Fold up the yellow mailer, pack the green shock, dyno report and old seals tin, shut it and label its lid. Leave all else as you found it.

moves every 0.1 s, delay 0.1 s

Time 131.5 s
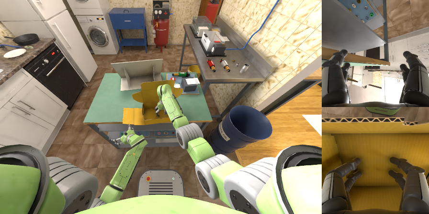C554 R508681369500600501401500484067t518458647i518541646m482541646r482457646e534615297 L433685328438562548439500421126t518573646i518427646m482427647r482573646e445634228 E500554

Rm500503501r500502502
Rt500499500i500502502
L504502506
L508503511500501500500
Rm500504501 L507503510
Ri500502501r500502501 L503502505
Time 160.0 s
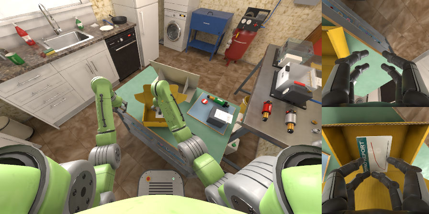C554 R502652360501597524400500502051t518467646i518535646m482497643r482479645e534614279 L435645354500599517400499502030t518523646i518477647m482477646r482523647e447614273 E500554

R502500500i500497500
hold
hold
hold
R502519500
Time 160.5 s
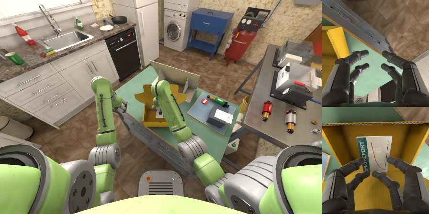C554 R503652361501597524400500502051t518467646i518534646m482498643r482478645e535614279 L435645354500599517400499502030t518523646i518477647m482477646r482523647e448614273 E500554

R502538502
R502542501m500499499e503513496
R501536500t500504499i500495499m500497499r500502500
R501534499t500505499i500493499m500496498r500504499
R501531498t500506499i500491499m500495498r500505499
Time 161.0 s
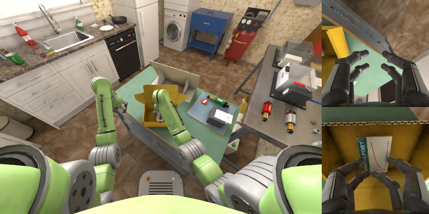C554 R503670361501597524400500502051t518467646i518534646m482497642r482479645e536620278 L435646354500599517400499502030t518523646i518477647m482477646r482523647e448614273 E500554

R501522499t500507498i500489498m500495497r500506498
R501515499t500509498i500487497m500495497r500506498
R500511499
R501513498t500508498i500490498m500497498r500504499
R502513498t500510498i500488498m500496498r500505498
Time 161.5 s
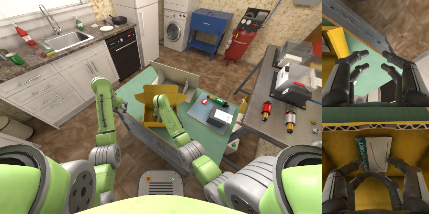C554 R503678362500597525400500502051t518466646i518533645m482494641r482482644e536624278 L435646354500598517400499502030t518523646i518477647m482477646r482523647e448614274 E500554

R502513498499501500500
hold
hold
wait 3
L500501502
hold
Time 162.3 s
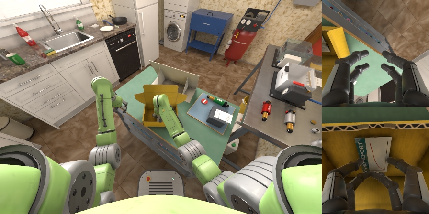C554 R503678363500597524400499502051t518466646i518533645m482494641r482482644e536624279 L435646355500598517400499502030t518523646i518477647m482477646r482523647e448614275 E500554

hold
hold
R500500501500500500500
hold
hold
R501501498
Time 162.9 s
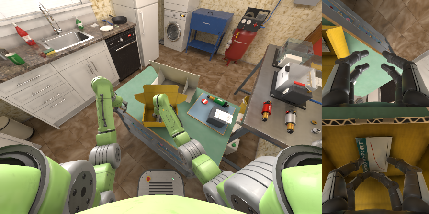C554 R502678362500597523400500502051t518467646i518534645m482494641r482482644e536623278 L435646355500599517400499502030t518523646i518477647m482477646r482523647e448614274 E500554

hold
hold
R501499499 L501499499
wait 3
Rt501508499i500489499m500499499r500503500
Rt501500500i500497500m500517505r500491502
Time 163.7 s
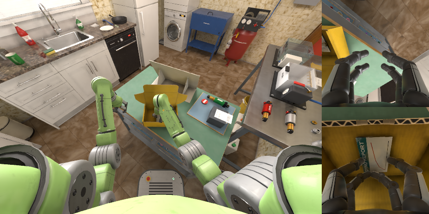C554 R503678362500597524400499502051t518467646i518534646m482494641r482482644e536624277 L435646354500599517400499502030t518523646i518477647m482477646r482523647e448614273 E500554

Rt500489501i500509501m500536507r500476503
Rt500484500i500514500m500549504r500470502
Rt500483500i500516500m500539501
Rt500491500i500509500
Rt500498500i500503500m500510499
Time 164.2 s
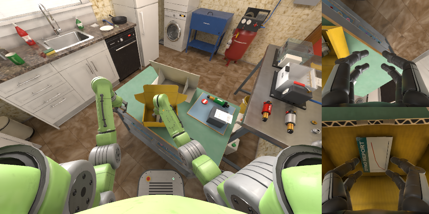C554 R503678362500597524400500502077t518453647i518546647m482539648r482455647e536624277 L435646354500599517400499502030t518523646i518477647m482477646r482523647e448614273 E500554

hold
hold
Rt500501500
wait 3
R501491496
R503480493500500499500
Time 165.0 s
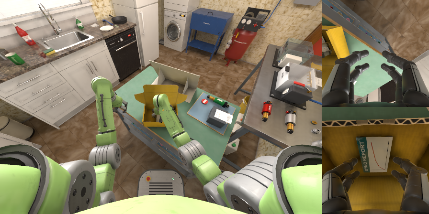C554 R503678362500597524400500502082t518451647i518549647m482549647r482451646e536624277 L435646354500599517400499502030t518523646i518477647m482477646r482523647e448614273 E500554

R502465490
R502454487t500503500i500497500m500497500r500503500
R508454483500499499500t500508500i500492500m500492500r500509500
R518464480499497498500t500502500i500496500m500496500r500504500
R535480485499494497500t500511500i500483499m500483499r500517499
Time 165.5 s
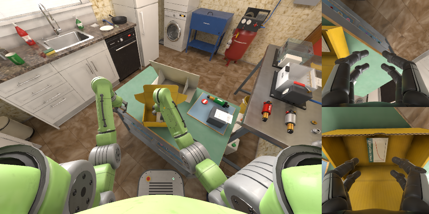C554 R506658356501597525400501501073t518456647i518545647m482544647r482456646e537619274 L435646354500599517400500502030t518523646i518477647m482477646r482523647e448614273 E500554

R550493492499491495500t500501500i500496500m500497500r500504500
R559500496498490494500t500503500i500497500m500497500r500502500
R561501498498490494500t500501500
R561501498499490494500
R561502497499489493500e514496489 Le500501501
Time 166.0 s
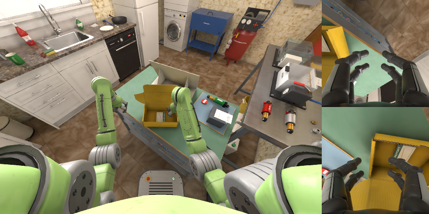C554 R532655352505597524402509485061t518461647i518538646m482538647r482462646e545618267 L435646354500599517400500502030t518523646i518477647m482477646r482523647e447614274 E500554

R561502497499489493500e512495490 Le500502501
R561501497500490494500
R561502497500490494500
R560502497499490493500
R560502498499490493500
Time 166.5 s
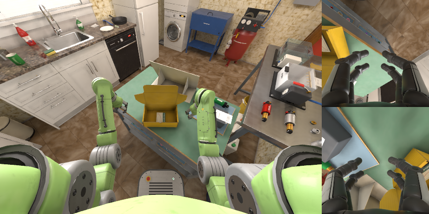C554 R564657351510597524408518466060t518462647i518538646m482538647r482462646e552618262 L435647354500599517400500502030t518523646i518477647m482477646r482523647e447616274 E500554

R560501499500490493500
R557501507500490493500
R552501517499489494500
R547500530499489494500
R543499539500490493500
